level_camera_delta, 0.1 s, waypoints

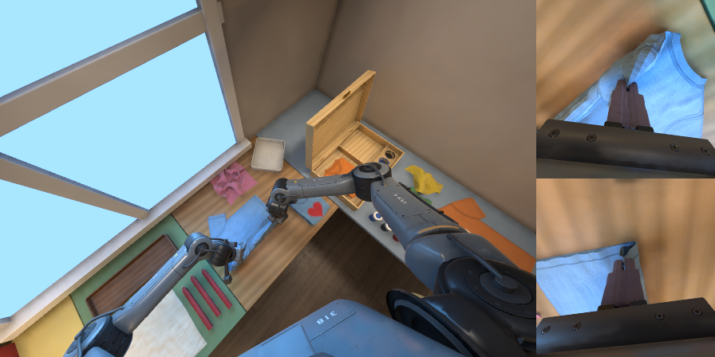R 40 890 176, 0 100 0, 70 0 -72, 3. L -132 862 6, 16 99 -1, -98 16 9, 3. Base. Head -25 67. Camera 951, 0 92 40, 100 0 0

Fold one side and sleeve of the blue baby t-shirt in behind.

R513509488500500500497 L503498497500501501501 B500500500
